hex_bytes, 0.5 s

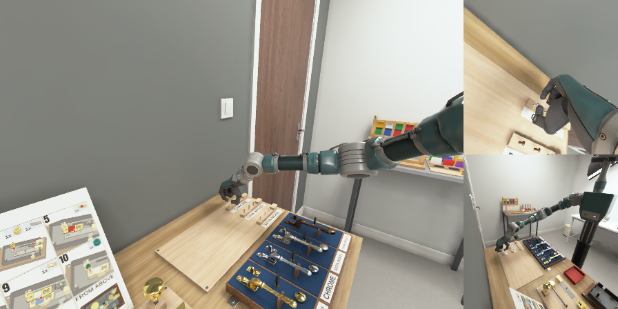R 0 459 775, 3 100 4, -80 0 60, 6, tips 18 32 106, 18 62 108, 7 44 74, -10 40 66, -21 39 60. Base. Camera 484, 0 30 95, 100 -1 0

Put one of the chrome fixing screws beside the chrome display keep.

80180584D800800800F547FF8188018007D9800800800800800800800800800800800800800
